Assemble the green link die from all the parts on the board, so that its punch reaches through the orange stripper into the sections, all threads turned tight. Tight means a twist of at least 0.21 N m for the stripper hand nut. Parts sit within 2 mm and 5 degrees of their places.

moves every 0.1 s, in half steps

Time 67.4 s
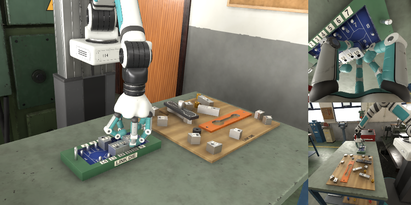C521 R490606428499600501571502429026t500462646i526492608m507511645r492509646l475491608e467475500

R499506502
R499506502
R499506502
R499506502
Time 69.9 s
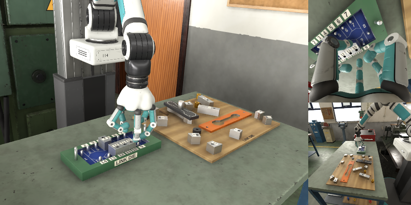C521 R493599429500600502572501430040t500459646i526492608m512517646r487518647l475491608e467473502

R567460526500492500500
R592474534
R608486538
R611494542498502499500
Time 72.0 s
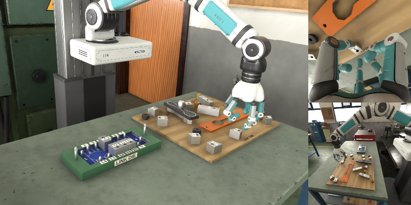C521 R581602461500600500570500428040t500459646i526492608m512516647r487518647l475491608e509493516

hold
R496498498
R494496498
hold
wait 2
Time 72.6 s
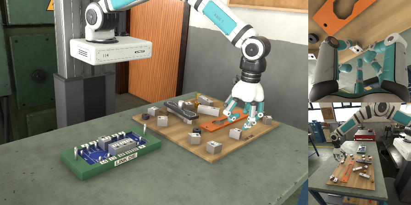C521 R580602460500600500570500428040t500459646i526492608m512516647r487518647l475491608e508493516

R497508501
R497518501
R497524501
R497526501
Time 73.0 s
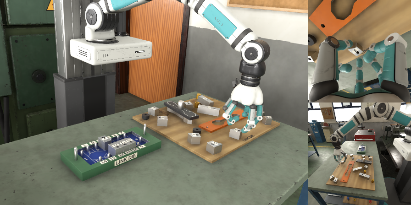C521 R580606460500600500570500428040t500459646i526492608m512516647r487518647l475491608e509495516

R497522501
R498516499
R497508501
hold
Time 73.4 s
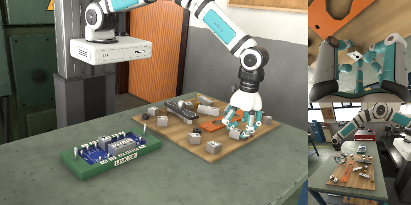C521 R581610460500600500570500428040t500459646i526492608m512516647r487518647l475491608e510497515

hold
hold
R498498499t500509500m495494500r505494500
Rt500514500
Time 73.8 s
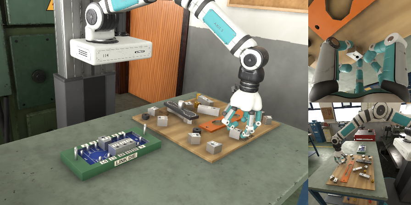C521 R581610460500600500570500428033t500464646i526492608m510514647r488516647l475491608e510497515

Rt500513500m495494500r504494500
Rm497495499
Rr502496499
Rt500503500m498497499r503495498
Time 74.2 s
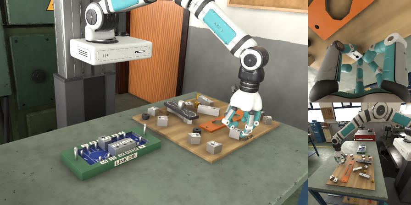C521 R581610460500600500570500428021t500472647i526492608m507510647r491513647l475491608e510497515

Rt500504500m497495498r503494497
Rt500506499m496494497r503493496
Rt500507498m495493496
Rt500508497r503494496
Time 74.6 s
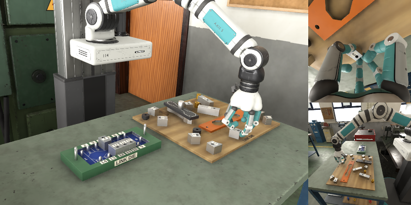C521 R581610460500600500570500428018t500472648i526492608m506508647r492511647l475491608e510497515

Rt500509495m495493495
hold
R496496500
R496488500
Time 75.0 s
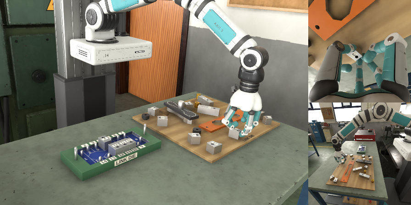C521 R580610460500600500570500428018t500473647i526492608m505509647r491511646l475491608e510497515

R496474500
R488456497500504500500
R474440494500508500500
R447438487500522500500
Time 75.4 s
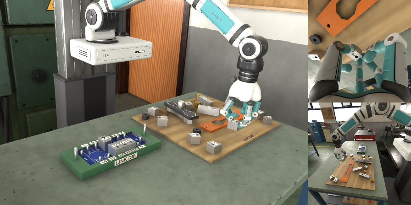C521 R577600459500600500566500425018t500473647i526492608m505508647r491511646l475491608e507491516

R422444480500538500500
R402458475500558500500
R392472473500576500500
R392484473502588501500
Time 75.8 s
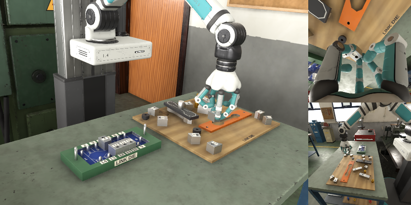C521 R555592454501600500522500403018t500473647i526492608m505508647r491511646l475491608e495477516

R398490475502594501500
R400496476499596502500
R400498474499596502500
R400498474502596501500
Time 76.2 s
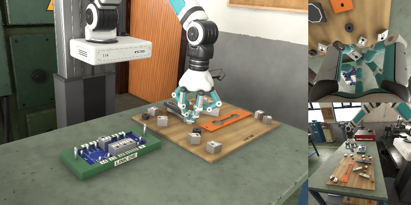C521 R533592448500600500451500413018t500473647i526492608m505508647r491511646l475491608e485470515

R402496476500596500500
R402496476500596500500
R403498477500596500500
R404498475501594503500
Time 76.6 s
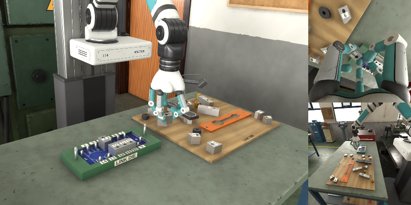C521 R512592443501600500405501468018t500473647i526492608m505508647r491511646l475491608e475466513

R404498475501594503500
R404498475500596500500
R403498477500596500500
R400498476499594502500
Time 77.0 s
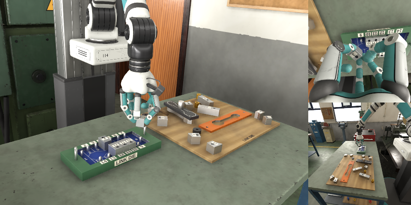C521 R491592437501600500408500540018t500473647i526492608m505508647r491511646l475491608e466464511

R394500473499590502500
R393506475500576500500
R397512477500560500500
R413518479499540502500
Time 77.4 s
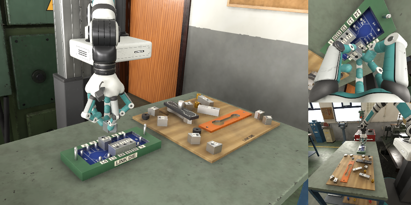C521 R468594431501600500442500581018t500473647i526492608m505508647r491511646l475491608e456465508

R437522485499524502500
R464522492
R486518498499504502500
R497510503
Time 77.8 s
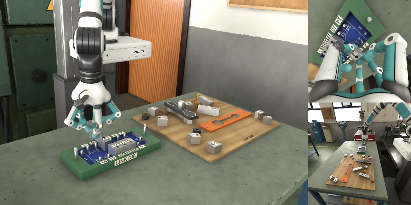C521 R461599429500600500449499586018t500473647i526492608m505508647r491511646l475491608e452468504

hold
hold
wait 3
R502496501
hold
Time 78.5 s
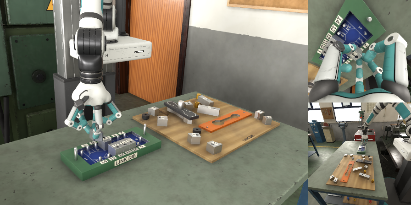C521 R461599429500600500449500586018t500473647i526492608m505508647r491511646l475491608e453468504

R501498503
hold
hold
R499500502499496497500
R497504503497488492500
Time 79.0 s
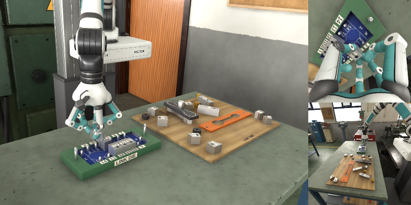C521 R462600429500600500448500585018t500473647i526492608m505508647r491511646l475491608e453468504

R497506503497486492500
R497508503
R500508504
R502508505
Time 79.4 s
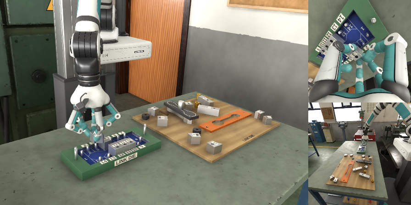C521 R461602429504600499443503582018t500473647i526492608m505508647r491511646l475491608e452468503

R502508505
R501508503
R501508503
R499508502
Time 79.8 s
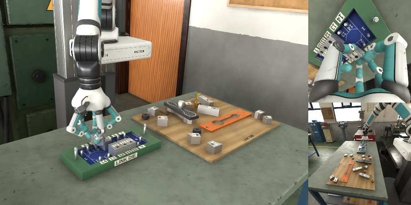C521 R462604430504600499443503582018t500473647i526492608m505508647r491511646l475491608e452470502

R499506502
R499506502
R499506502
R499508502
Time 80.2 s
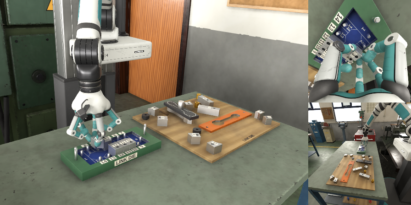C521 R462606430504600499443503582018t500473647i526492608m505508647r491511646l475491608e452471501

R499508502
R501506503
R501504503
hold
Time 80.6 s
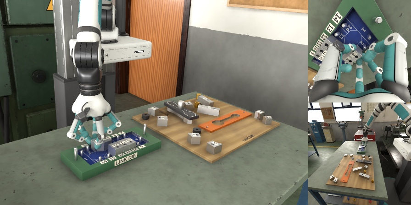C521 R462608430504600499443503582018t500473647i526492608m505508647r491511646l475491608e452472500

hold
Rt500494500m505506501r496506500
Rt500486498
Rt500489496m505506500r495506500
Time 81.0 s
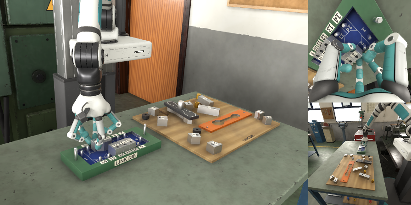C521 R462608430504600499443503582026t500467646i526492608m507511646r490514646l475491608e452472500

Rt500485498m504506500r496505500
R497500501t500490501m504507500r499501500
Rt500494503m503505500
Rt500499502m503504501r501499501
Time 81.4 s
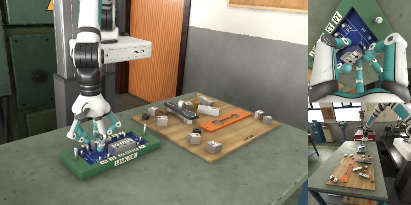C521 R462609430504600499443503582043t500453646i526492608m511517646r487517646l475491608e452472500

Rt500501501m503503502
Rt500501500m503502503r501499500
Rm501500503r502498500
Rm500498502
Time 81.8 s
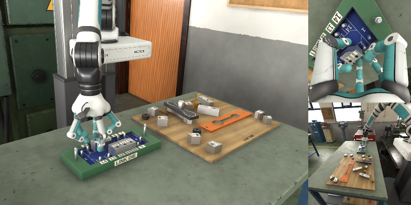C521 R462608430503600499443503582042t500454646i526492608m511517647r488516646l475491608e452472500

Rr501500500
R501500503m501498500
R501492503m501499499r499501500
R500482504m501500498
R506462511500496500500t500501500m500501499
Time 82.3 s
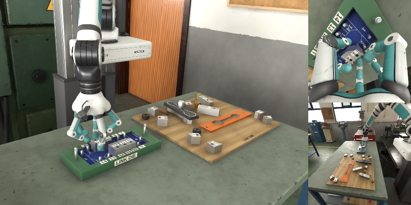C521 R462607430503600499443503582041t500454646i526492608m512515647r488516646l475491608e452471501

R518450520500492500500
R540448540498482499500
R557456561499472502500
R571468573499462502500
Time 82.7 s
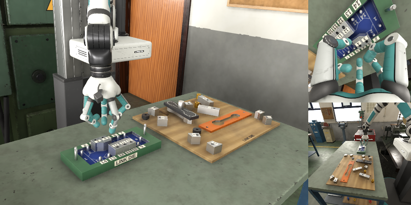C521 R470596438503600498432503573041t500455646i526492608m512516646r488516646l475491608e455462511

R578480578501454503500
R579490581501450503500
R579496581501448503500
R579500581502448501500
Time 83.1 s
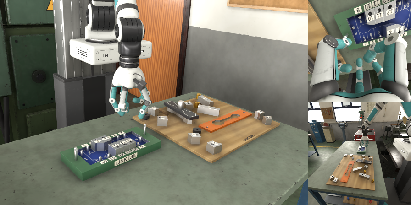C521 R488594455501600499410501543041t500455646i526492608m512516646r488516646l475491608e462457521

R579502581500448500500
R576506577500452500500
R570512572502458501500
R556520558502468501500
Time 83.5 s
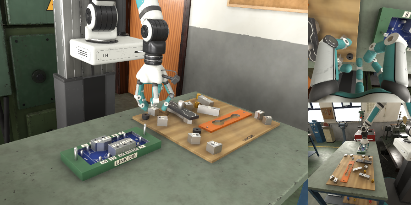C521 R505596472500600499400500508041t500455646i526492608m512516646r488516646l475491608e469455528

R541524543501480498500
R522524526501490498500
R506518511
R499510502
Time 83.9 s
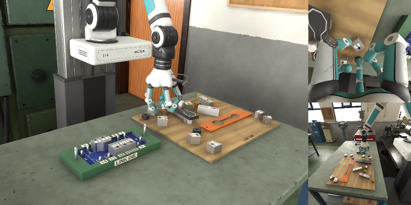C521 R511601479500600500400500497041t500455646i526492608m512516646r488516646l475491608e474457528

R498502499501500498500
hold
hold
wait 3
R496500500
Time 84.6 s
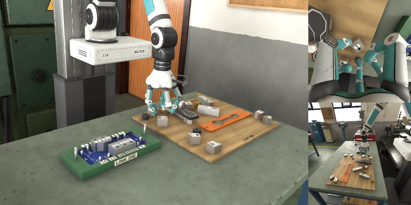C521 R511601479500600500400500497041t500455646i526492608m512516646r488516646l475491608e474457527

hold
hold
hold
R498506499
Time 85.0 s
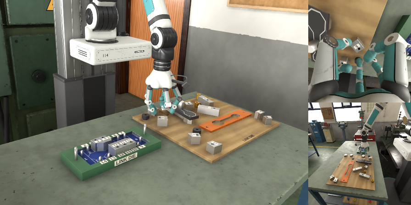C521 R511601479500600500400500497041t500455646i526492608m512516646r488516646l475491608e474457527

R498516499
R497524501
R497526501
R497522501
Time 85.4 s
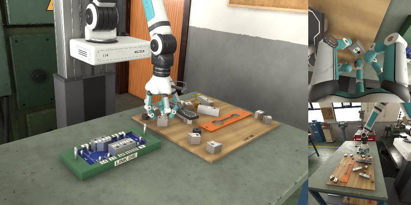C521 R511607479500600500400500497041t500455646i526492608m512516646r488516646l475491608e476459524

R498514499
R498508499
hold
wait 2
Rt500508500m495494500r505494500
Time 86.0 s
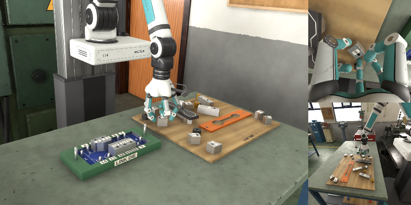C521 R511609478500600500400500497041t500455646i526492608m512516646r488516646l475491608e477461523

R497498501
Rt500507500
Rt500504500m498497500
Rt500506500m499497500r502497499
Rt500507499m498496499r503496499
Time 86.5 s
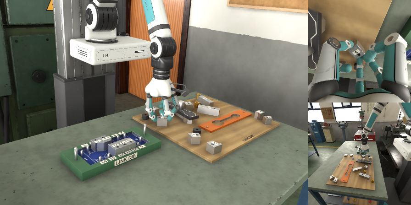C521 R511609478500600500400500497028t500462647i526492608m508511648r492512647l475491608e477460523

Rt500508498m497494498r504494498
Rt500509497m497493496r504492497
Rt500509496m497492495r504491496
Rt500510495m497493495r504491495
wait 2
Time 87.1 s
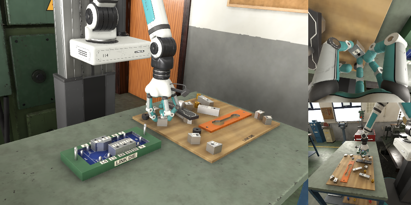C521 R511609478500600500400500497026t500462646i526492608m508510647r493510647l475491608e477461523

R497488501
R497476501500502500500
R493458495500504500500
R484442487500508500500
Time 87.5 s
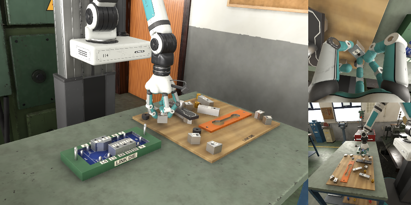C521 R511604478500600500400500499026t500462646i526492608m508510647r493510647l475491608e475458525

R467436469500520500500
R449442451500534500500
R434458434500548500500
R424474423500556500500
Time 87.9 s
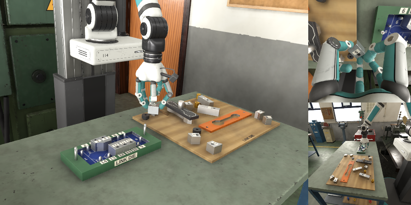C521 R501592468500600500403500523026t500462646i526492608m508510647r493510647l475491608e467454527

R419488419500558500500
R419496419500556500500
R421504424500552500500
R426510428499546502500
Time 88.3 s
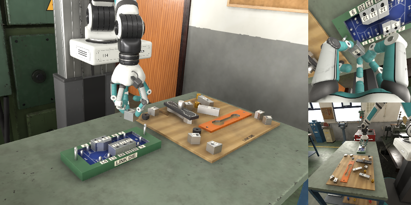C521 R483592450501600501421500562026t500462646i526492608m508510647r493510647l475491608e460457519

R440520441497532501500
R455526457497518501500
R474524478499508502500
R492518492
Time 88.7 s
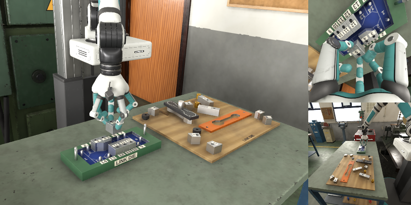C521 R473597440500600501433500574026t500462646i526492608m508510647r493510647l475491608e457463511

R500508500
R499502502498500499500
hold
R499496502
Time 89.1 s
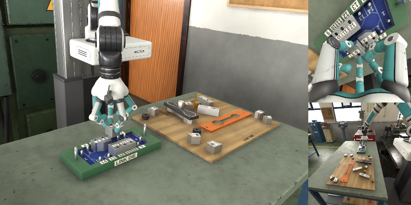C521 R473599439500600500433500575026t500462646i526492608m508510647r493510647l475491608e457464510

hold
hold
R500496504
hold
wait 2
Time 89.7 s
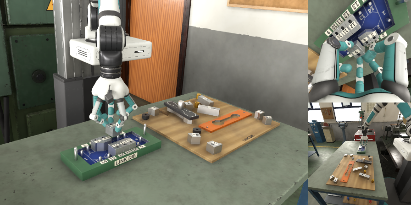C521 R473598440500600500433500574026t500462646i526492608m508510647r493510647l475491608e457463510

R500500500
R501504498505504498500
R501506498
R500508500
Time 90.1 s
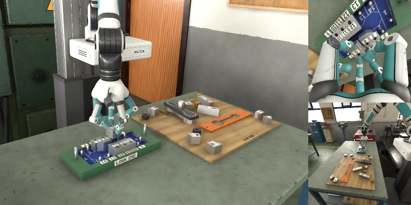C521 R473600439501600503435499576026t500462646i526492608m508510647r493510647l475491608e458465508

R497508501500500500500
R496508500
R496506498
R498506499
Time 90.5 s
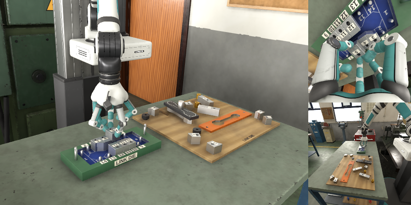C521 R473602439501600503435498576026t500462646i526492608m508510647r493510647l475491608e458466507

R499506502
R499506502
R499506502
R499506502
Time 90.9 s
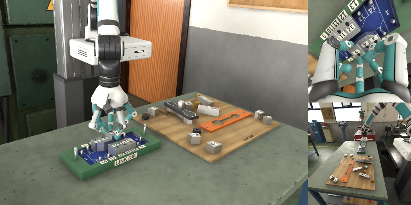C521 R473604439501600503435498576026t500462646i526492608m508510647r493510647l475491608e458467506

R499506502
R499504502
R499502502
hold
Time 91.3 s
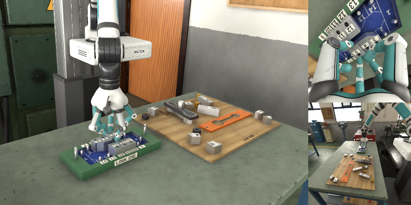C521 R473606439501600503435498576026t500462646i526492608m508510647r493510647l475491608e458468505

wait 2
Rt500496500m505506500r496506500
Rt500494500
Rt500493500m505506500r495506500
R499498502m502503501
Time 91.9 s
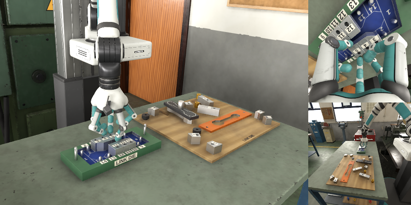C521 R473606439501600503435498576035t500460646i526492608m512515646r490515647l475491608e458468505

Rt500495501m499499500r500500501
Rt500497501m498498500r502498500
Rt500499502r502497500
Rt500501502
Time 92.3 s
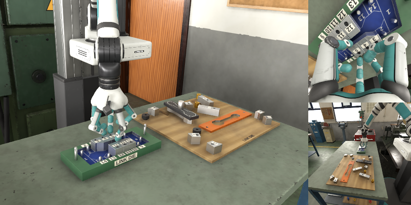C521 R473606439501600503435498576035t500460646i526492608m511514647r490514647l475491608e458468505

Rt500502502m499499500
hold
R499500502t500501500
Rt500499498
Rt500498497
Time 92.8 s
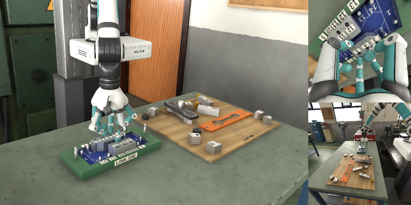C521 R473606439501600503435499576032t500461646i526492608m511513647r491513647l475491608e458468505

Rt500497496
Rt500497497
R497498501t500498500
Rt500500503
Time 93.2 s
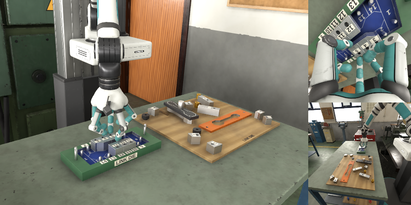C521 R473606439501600503435499576033t500459644i526492608m511513647r491513647l475491608e458468505

Rt500503505
R499500502t500505505
Rt500504505
R499494502t500502502
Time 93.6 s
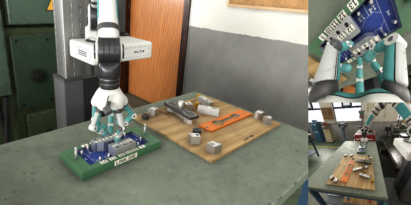C521 R473606439501600502435499576031t500463650i526492608m511513647r491513647l475491608e458468505

R498484504t500500499
R509472504500498500500t500494495
R528460501500492500500t500490495
R555460499500478500500t500497496m500501500
